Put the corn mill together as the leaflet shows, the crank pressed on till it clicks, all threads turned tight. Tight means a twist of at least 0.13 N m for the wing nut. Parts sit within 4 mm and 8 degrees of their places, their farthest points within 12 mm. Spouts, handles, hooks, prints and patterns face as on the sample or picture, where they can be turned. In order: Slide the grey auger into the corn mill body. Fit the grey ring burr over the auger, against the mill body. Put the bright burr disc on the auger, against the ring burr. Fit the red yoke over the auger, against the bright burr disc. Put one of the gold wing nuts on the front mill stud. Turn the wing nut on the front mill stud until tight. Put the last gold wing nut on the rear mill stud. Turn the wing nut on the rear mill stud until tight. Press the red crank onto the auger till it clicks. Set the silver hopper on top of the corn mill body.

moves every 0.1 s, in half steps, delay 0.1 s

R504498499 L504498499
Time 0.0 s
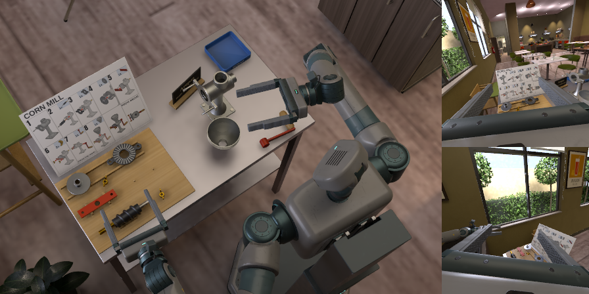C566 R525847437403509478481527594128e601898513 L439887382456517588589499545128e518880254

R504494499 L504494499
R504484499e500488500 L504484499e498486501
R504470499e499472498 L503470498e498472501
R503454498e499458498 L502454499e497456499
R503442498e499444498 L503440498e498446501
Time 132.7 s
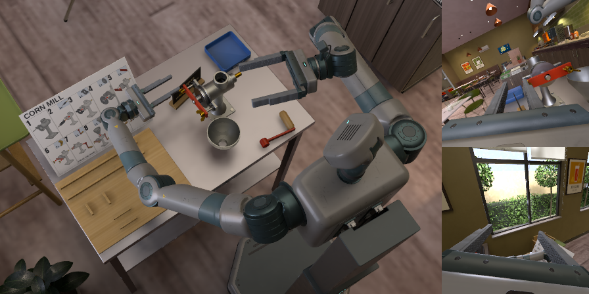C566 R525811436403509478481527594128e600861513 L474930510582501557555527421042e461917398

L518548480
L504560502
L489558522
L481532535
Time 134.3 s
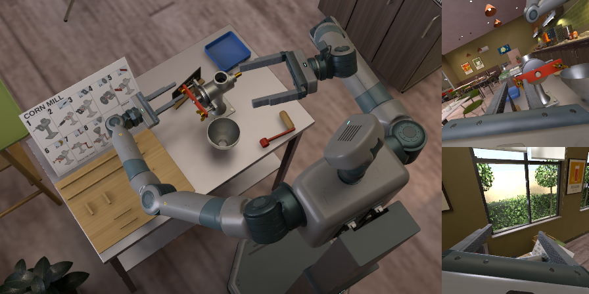C566 R525811436403509478481527594128e600861513 L476938506582499557555527421042e464921396

L482480534
L490450521
L503432501
L517436479
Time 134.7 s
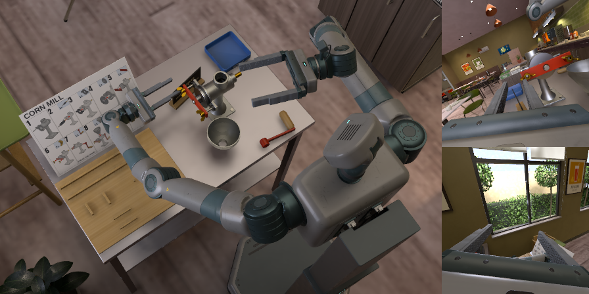C566 R525811437403509478481527594128e600861513 L473937512582499557555527421042e465916406

L527456462
L531490457e486524437
L527524465
L516548481
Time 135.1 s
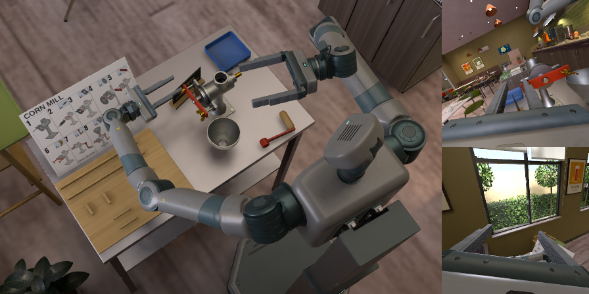C566 R525811436403509478481527594128e600861513 L476930507582500558555527421042e461920393

L501562504
L488556525
L478530539
L480496538
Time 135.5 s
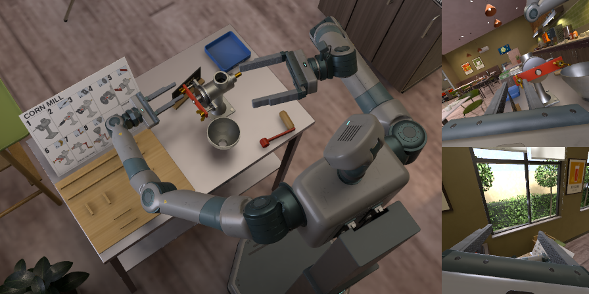C566 R525811436403509478481527594128e600861513 L475940508582499557555527421042e465919401

L485460527
L497440507
L510430486
L522444468
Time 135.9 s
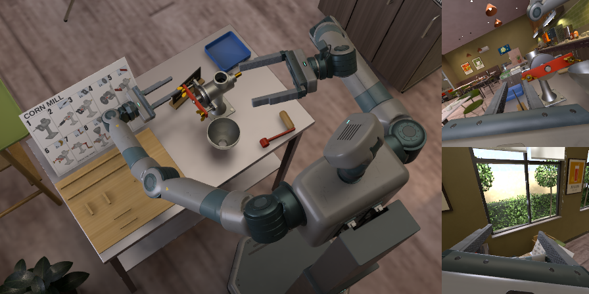C566 R525811437403509478481527594128e600861513 L473935513582500557555527421042e463916403

L532472458
L530508462
L520538476
L512548489
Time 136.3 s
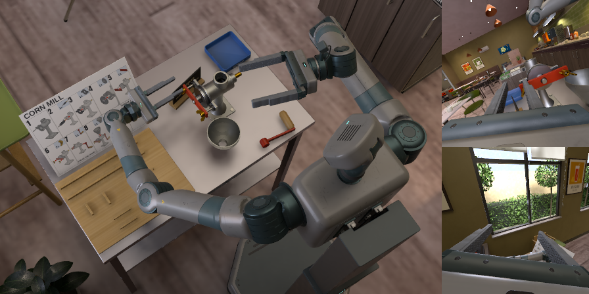C566 R525811436403509478481527594128e600861513 L477931507582500558556527421041e461920393

L508540494
hold
hold
hold
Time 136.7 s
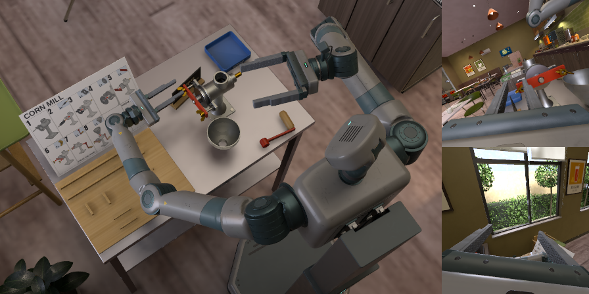C566 R526811436403509478481527594128e600862513 L477932507582496558556526422039e463920395

hold
hold
L508542497
L504546499
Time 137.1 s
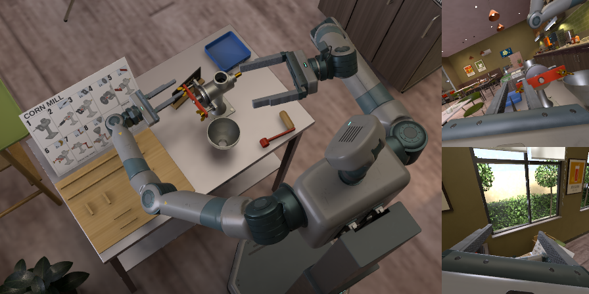C566 R525811436403509478481527594128e600862513 L477932507582495558557525422040e463921395

L504550502
L502554503
L502558506
L500562510
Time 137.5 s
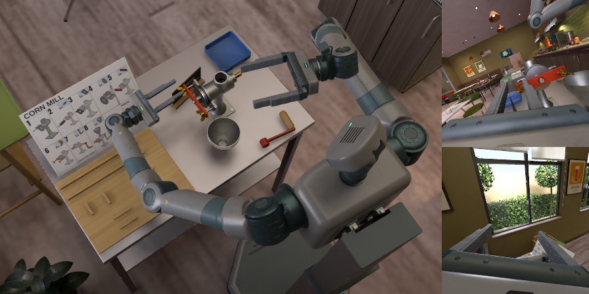C566 R526811435403509478481526594128e601862513 L476932507582494557557525421041e464920398

L498564511
L496568515
L498504504500500500500
L498504504
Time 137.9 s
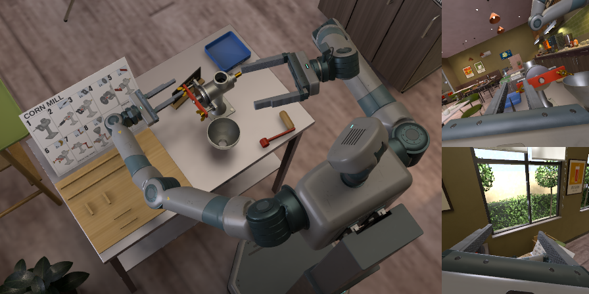C566 R527810435403509478481526595128e601862513 L476932507583492556556523420042e465919401

hold
hold
L501504502502496511500
hold
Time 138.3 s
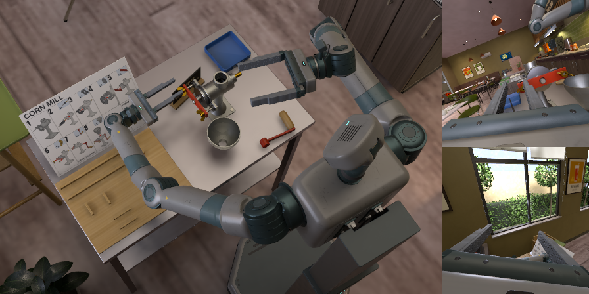C566 R525811437403509478481527594128e600861513 L476932508583491555556522420042e464920399

R504504502502500499460 L498504497
R500514514502498496460 L492502491
R498534533506494491460 L477498482
R496556551511492485460 L462488470
